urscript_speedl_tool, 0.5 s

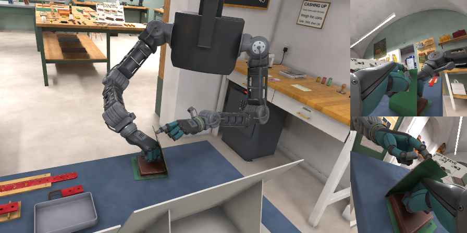R -22 583 761, 26 96 -11, 84 -28 -47, 0, tips 35 66 100, 21 42 63, 6 41 64, -10 38 59. L 13 507 820, -74 60 -30, 25 66 71, 0, tips 33 -78 95, 29 -110 121, 5 -40 64, -10 -38 59. Base. Camera 1471, 5 45 89, 99 -11 0

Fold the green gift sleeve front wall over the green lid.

speedl(in_tool([0.000, 0.000, 0.000, 0.00, 0.00, 0.00]), a=5) # right
rq_move(255) # right
set_thumb([0.001, -0.001, 0.003]) # right
set_index([0.000, 0.000, 0.000]) # right
set_middle([0.000, 0.000, 0.000]) # right
set_ring([0.000, 0.000, 0.000]) # right
speedl(in_tool([0.006, -0.006, -0.014, -0.51, -0.50, 0.00]), a=5) # left
rq_move(255) # left
set_thumb([0.000, 0.000, 0.000]) # left
set_index([0.000, 0.002, 0.000]) # left
set_middle([0.000, 0.000, 0.000]) # left
set_ring([0.000, 0.000, 0.000]) # left
set_base([0.000, 0.000, 0.000])
